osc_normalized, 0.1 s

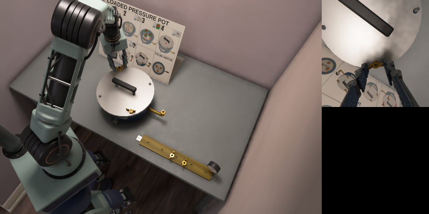R 418 262 157, 0 0 -100, -96 27 0, 39. Camera 124 -408 1072, 30 37 -88, 78 -62 0

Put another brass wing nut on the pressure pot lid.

[0.001, 0.000, 0.007, 0.001, -0.003, -0.139, 0.57]
